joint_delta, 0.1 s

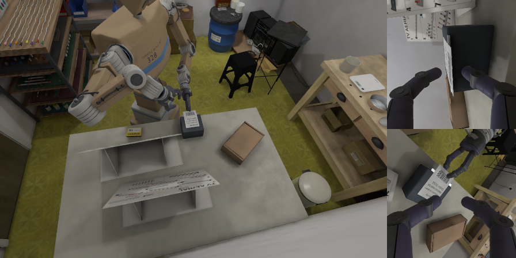R joints 115 72 -83 127 -73 30 83, 336 -264 251, 20 52 -83, 19 81 56, 27, tips 0 -22 146, 0 22 146. L joints 30 7 -80 94 15 -21 28, 370 -169 76, 53 -83 -16, -8 14 -99, 28, tips 0 23 146, 0 -22 147. Torso joints 510. Base. Camera 596 -799 973, -15 50 -85, 93 37 6

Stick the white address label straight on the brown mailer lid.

R500500500500500500500501t500500500i500500500 L501496501496499499501501t500501500i500500500 B500500500
